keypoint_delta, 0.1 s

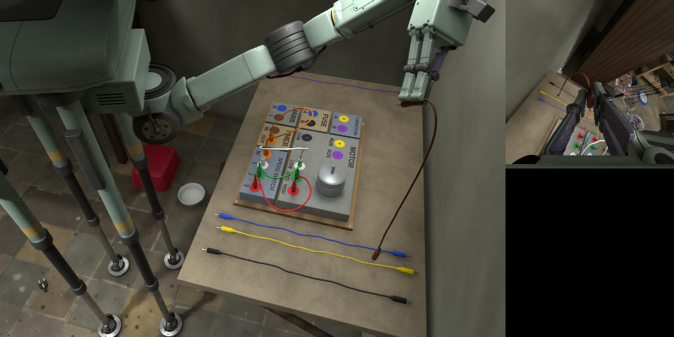R 273 412 522, -29 64 -71, -86 -50 -10, 11. Base. Camera 845, 0 76 65, 100 0 0

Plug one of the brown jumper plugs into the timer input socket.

R509503565490483489507495495 B500500500
